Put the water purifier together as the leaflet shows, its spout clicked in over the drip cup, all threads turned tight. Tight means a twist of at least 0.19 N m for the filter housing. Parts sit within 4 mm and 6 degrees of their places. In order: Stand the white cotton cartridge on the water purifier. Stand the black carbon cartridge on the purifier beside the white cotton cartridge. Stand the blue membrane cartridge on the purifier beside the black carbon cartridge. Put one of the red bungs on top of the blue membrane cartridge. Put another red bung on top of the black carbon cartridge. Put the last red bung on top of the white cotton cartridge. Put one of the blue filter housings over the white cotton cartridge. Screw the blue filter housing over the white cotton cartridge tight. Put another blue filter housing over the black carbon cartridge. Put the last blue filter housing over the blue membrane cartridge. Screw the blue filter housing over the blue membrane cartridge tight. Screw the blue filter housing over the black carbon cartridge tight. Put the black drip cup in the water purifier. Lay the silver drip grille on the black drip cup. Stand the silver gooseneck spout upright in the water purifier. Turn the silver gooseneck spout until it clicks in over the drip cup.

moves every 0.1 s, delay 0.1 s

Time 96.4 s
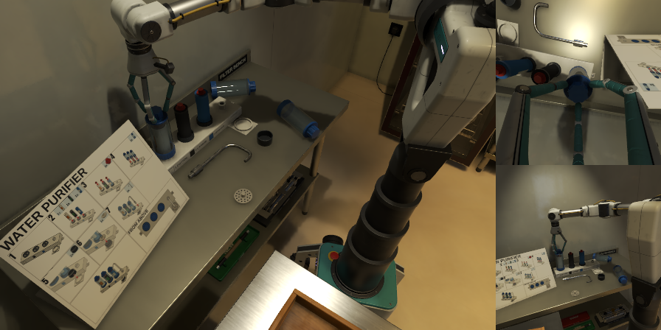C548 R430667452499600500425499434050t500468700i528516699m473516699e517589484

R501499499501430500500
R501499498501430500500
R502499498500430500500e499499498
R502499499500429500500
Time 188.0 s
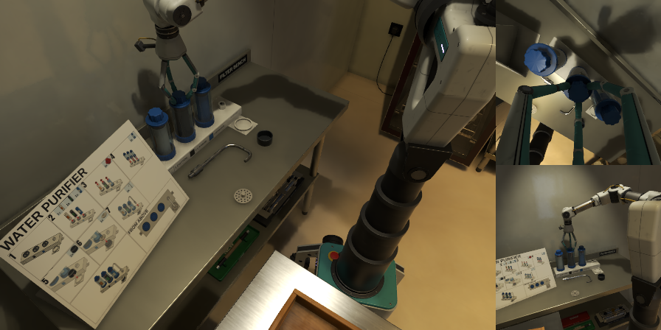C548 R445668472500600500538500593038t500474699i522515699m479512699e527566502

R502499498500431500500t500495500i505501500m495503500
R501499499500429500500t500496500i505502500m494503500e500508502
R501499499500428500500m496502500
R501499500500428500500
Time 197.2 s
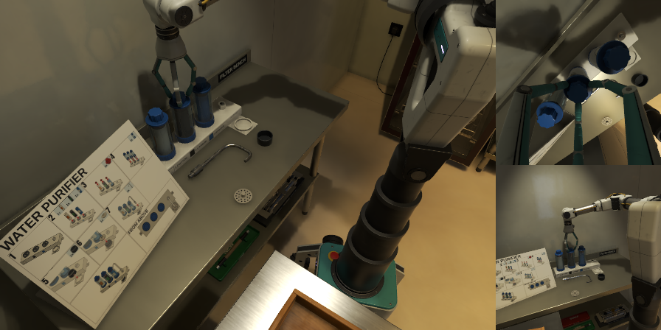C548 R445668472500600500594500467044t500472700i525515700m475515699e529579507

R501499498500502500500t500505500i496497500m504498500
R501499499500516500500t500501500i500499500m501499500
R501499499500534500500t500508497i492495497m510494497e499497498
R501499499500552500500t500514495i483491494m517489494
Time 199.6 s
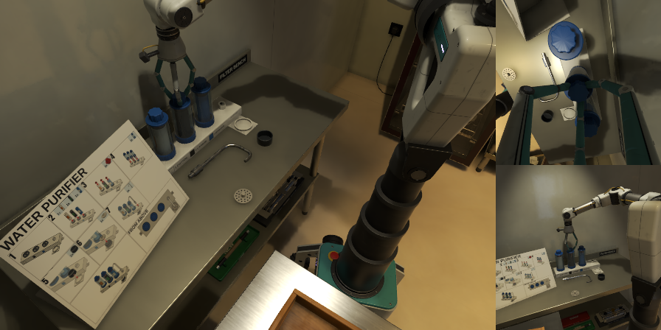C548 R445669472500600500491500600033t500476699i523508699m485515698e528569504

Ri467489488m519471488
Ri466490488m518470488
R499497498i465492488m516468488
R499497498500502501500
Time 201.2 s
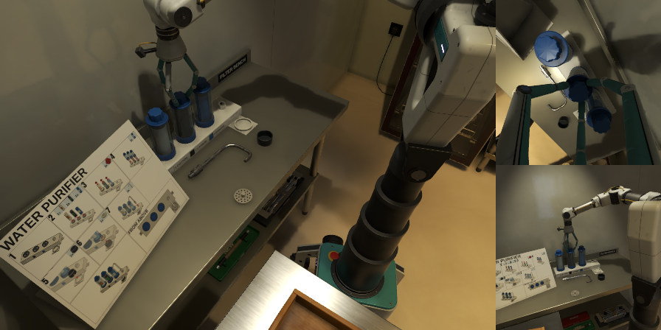C548 R445669472500600500515500599046t500470699i529510699m480519699e528569503

R501497499t500498501i500505501m493499501
R501488499t500494501i504506501m494501501
R502479499t500489500i509507500m492504500
R506473499501498500500t500491500m493504500
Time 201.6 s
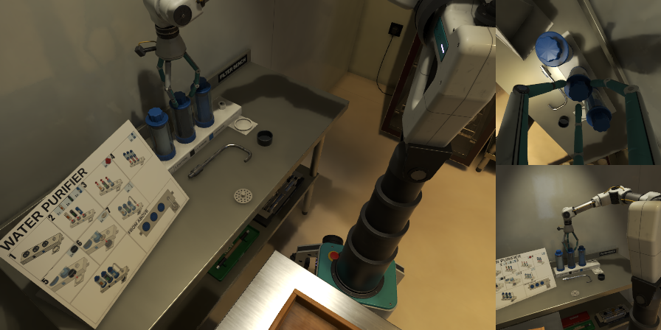C548 R445667472500600500515500599062t500462700i532518700m468519700e528568503

R514475500501497500500e510484509
R529484501500494500500e518485520
R545495502500491500500e526488530
R559507504500487500500e535494539
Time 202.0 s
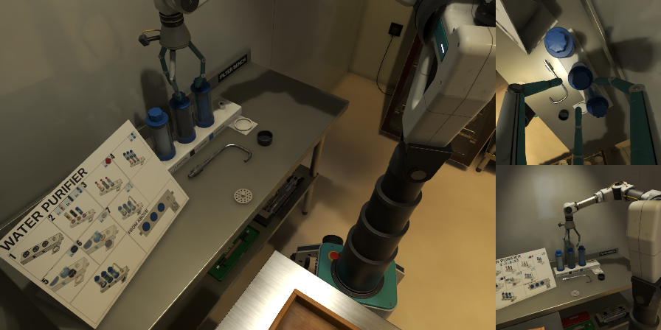C548 R451659472500600500510500599076t500456700i539522699m462522700e531563507

R567515504500485500500e538498540
R570521505500483499500
R571525504500481499500
R569528504500480499500
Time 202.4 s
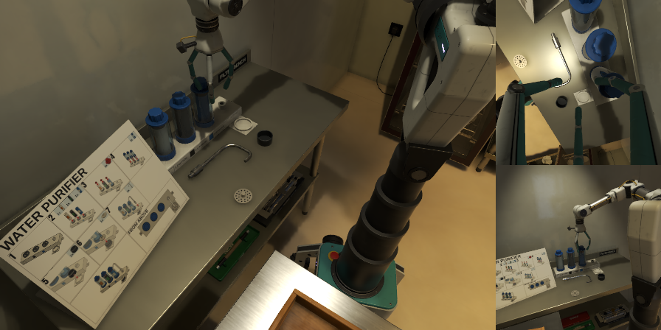C548 R474665475499600501492499600076t500456700i539522699m462522700e544561521

R568531503500480499500e537515530
R565536503500480499500e536529529
R561542502500481499500e535535527
R553550502499482499500e532547523
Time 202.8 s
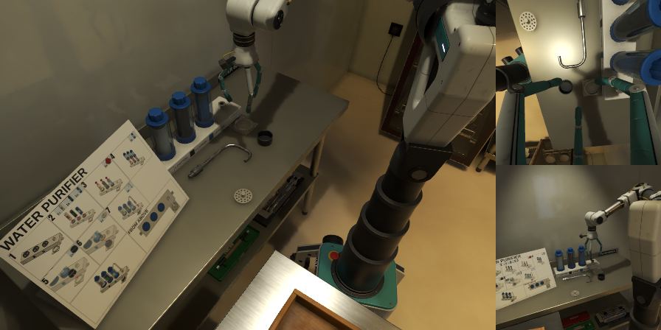C548 R497677476500600501467499594076t500456700i539522699m462522700e558566532

R544554502499484500500e526543517
R530553501500487500500
R517546500500491500500e508535504
R508536499e504531501
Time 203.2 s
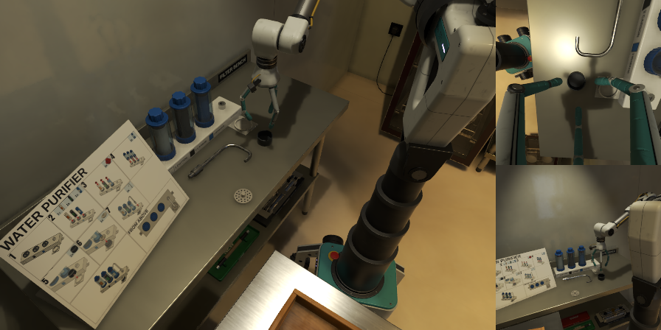C548 R512696478500600500450500587076t500456700i539522699m462522700e566581539

R503526499500498500500
R501514499
hold
hold
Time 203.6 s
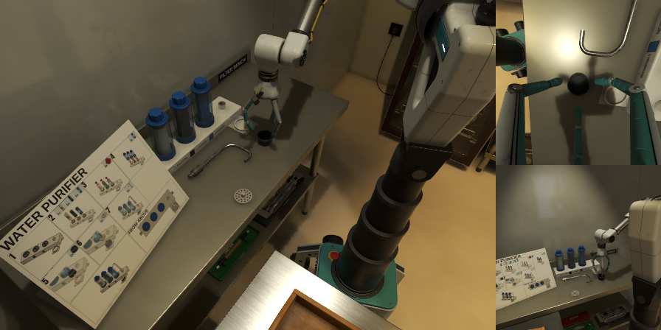C548 R513705478500600500448500585076t500456700i539522699m462522700e566590538

hold
hold
hold
hold
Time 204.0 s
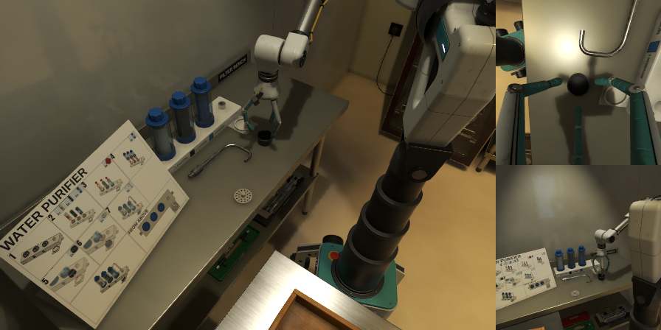C548 R513705478500600500448500585076t500456700i539522699m462522700e566590538

R501503499
R501509499
R501517499
R500521499
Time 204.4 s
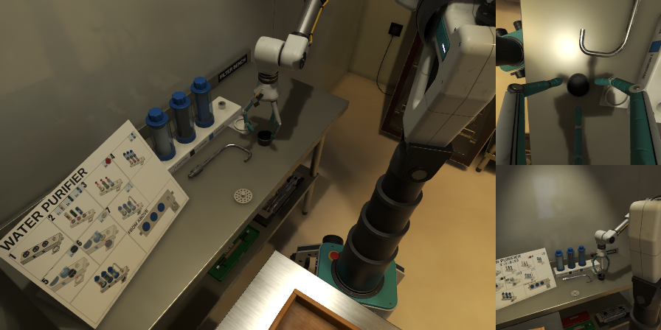C548 R513707478500600500448500585076t500456700i539522699m462522700e566591538

R500521499
R501517499
R501510499
hold
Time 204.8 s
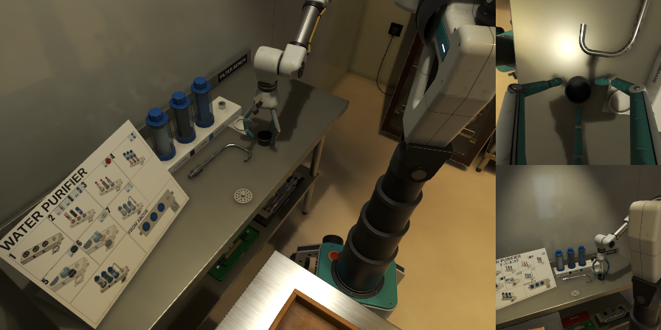C548 R513714478500600500448500585076t500456700i539522699m462522700e564595537

hold
hold
Rt500503500i498499500m502498500
Rt500509500i493496500m507496500
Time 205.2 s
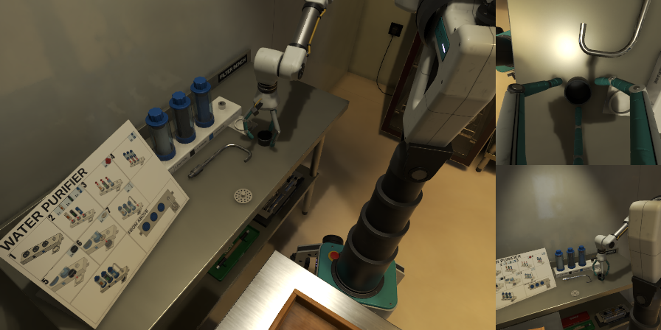C548 R512715478500600500448500585076t500456700i539522699m462522700e564595537

Rt500512500i490494500m510494500
Rt500512500i490494500m511494500
Rt500505500i496498500m505497500
hold
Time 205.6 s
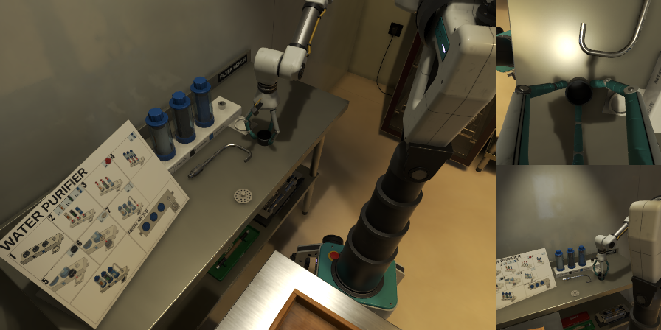C548 R512715478500600500448500585053t500468700i530517700m472517700e564595537

Rt500506498i492496498m508495498
Rt500512497i485491497m515491496
R501497499t500515496i481489495m519489494
R501489498i482489495
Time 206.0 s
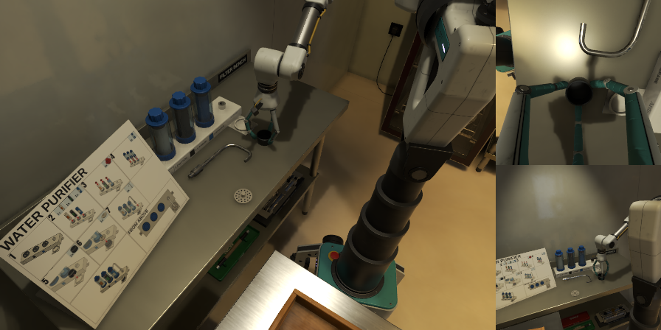C548 R512715478500600500448500585050t500470699i528517699m472516700e564595537

R500478499500499500500t500513497e505487504
R495466504500496500500e508480506
R488460512500492500500e508474506
R477464525500486500500
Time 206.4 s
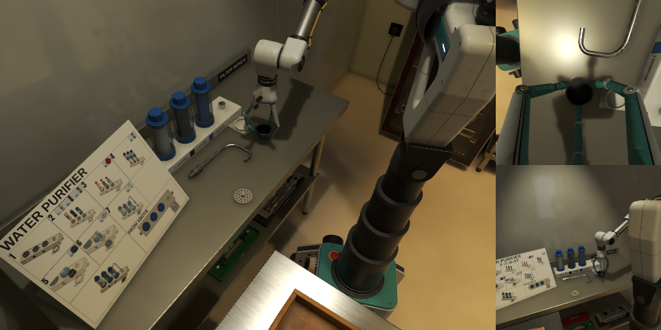C548 R512707479500600500445500584050t500470699i528517699m473516699e566592538

R466474535500482500500
R460488541501481500500
R461501540501483500500
R471514530501486500500
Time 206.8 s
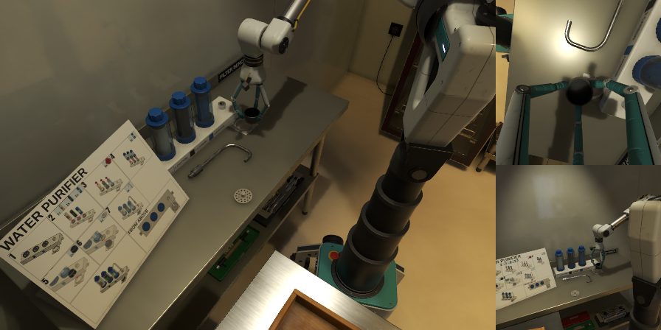C548 R500699491500600500430500571050t500470699i528517699m473516699e567585539

R483522518500490500500e488506494
R493523508e491508495
R498519502
R501511500501499501500
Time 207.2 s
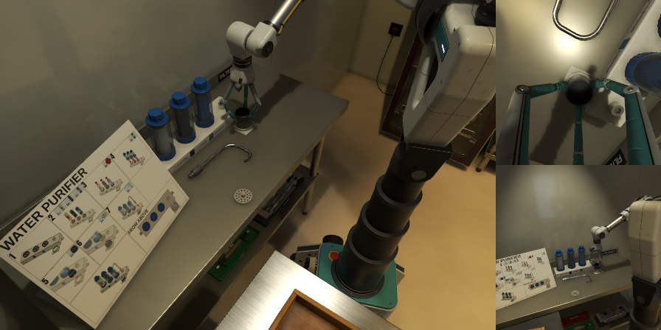C548 R493707498501600500422501563050t500470699i528517699m473516699e562586536

hold
Ri483488495m518491495
hold
hold
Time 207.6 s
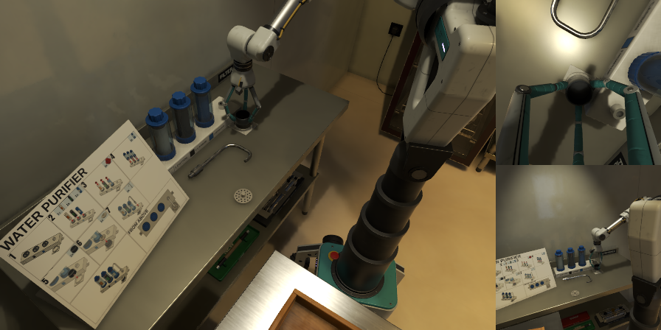C548 R493709498500600500422500562050t500470699i529516699m473516699e562588536

hold
hold
R501502498
R502506497i482490495m517489495
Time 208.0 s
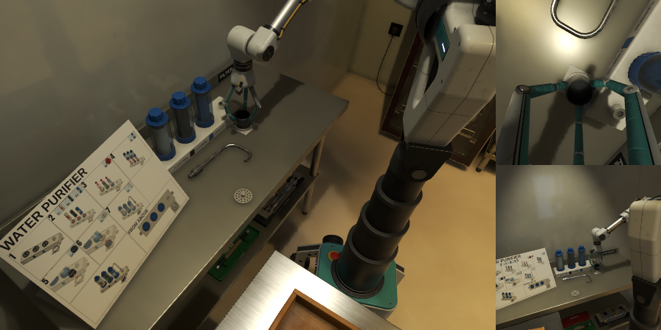C548 R493709498500600500422500562050t500470699i529516699m474517699e562588536

R502510497
R502511498
R501510499
R501508499
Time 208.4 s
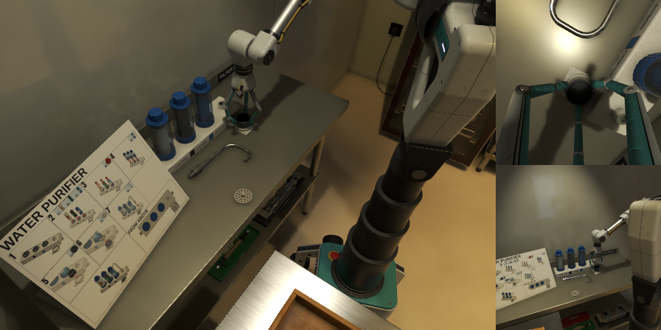C548 R494713497500600500422500562050t500470699i529517699m473516699e561590536

R500504499
hold
hold
hold
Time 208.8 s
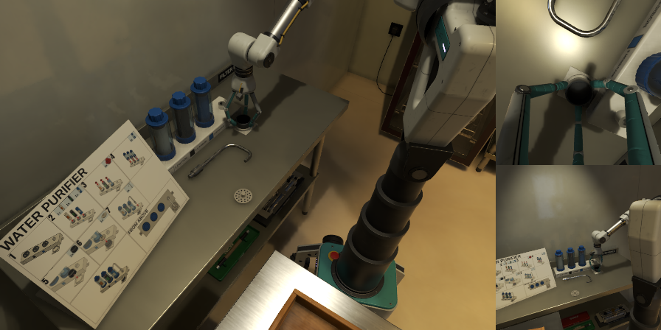C548 R494714497500600500422499562050t500470699i528517699m473516699e561591535

hold
Rt500507499i491494498m509495498
Rt500501500i500500501m500500501
Rt500499500i501501500m499500500
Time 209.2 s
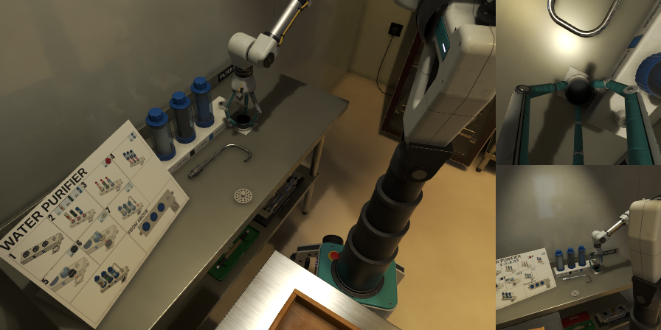C548 R494714497500600500422499562051t500469699i528517699m472516699e561591535

Rt500499500i501501500m499501500
Rt500498500i502501500m499501500
Rt500497500i502501500m498501500
Rt500493500i505503500m495503500
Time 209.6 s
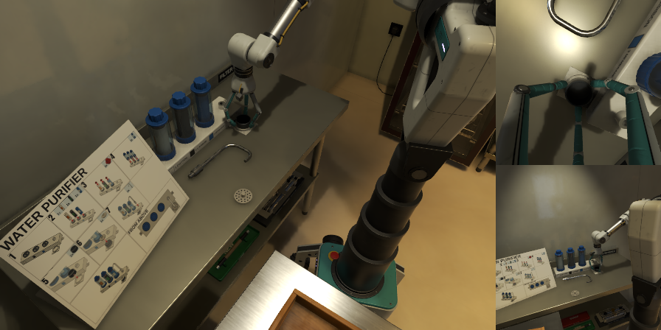C548 R494714497500600500422500562055t500467699i531518699m471517700e561591535

Ri503502500
R501495499i502501500
R501486499
R500475496500499500500
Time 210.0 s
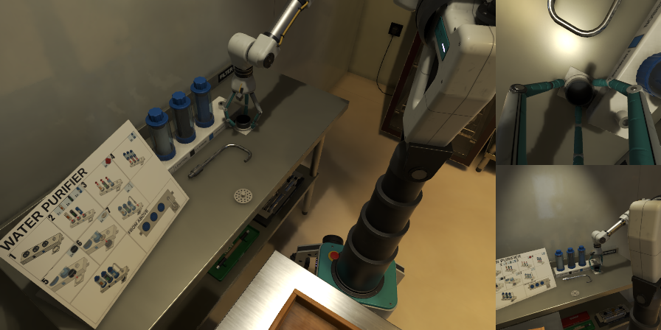C548 R494714497500600500422500562066t500461699i534520699m466520700e561591535

R499466489500497500500e504485503
R497462478500494500500e498482500
R494466461500490500500e486484493
R492473445500487499500e474490485
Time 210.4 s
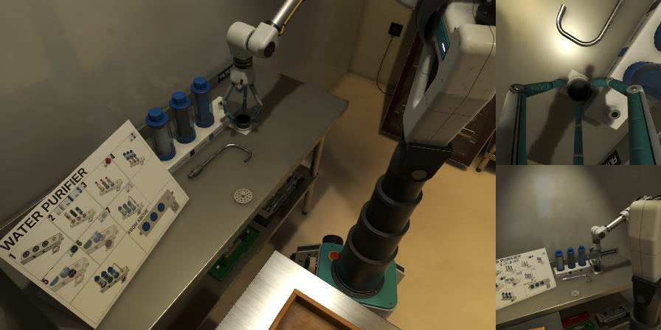C548 R493703493499600500419499558066t500461699i534520699m466520700e562586536

R490482433500485499500e465494478
R490489427500484499500e458497471
R493494425500482500500e459500469
R496494425500481500500e460501466
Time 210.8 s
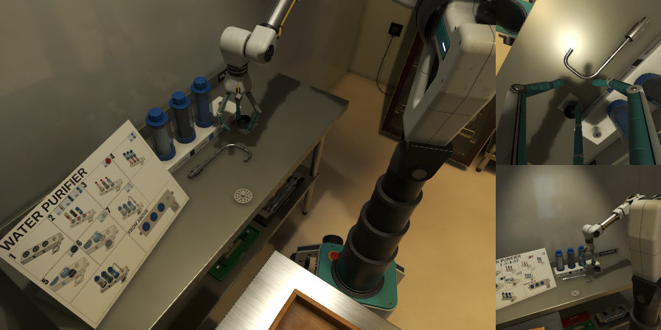C548 R490697470500600500410500543066t500461699i534520699m466520700e550583529

R500494425500481500500e462501465
R504494425499481500500e465502464
R508496426499482500500e466502461
R510495427499483500500
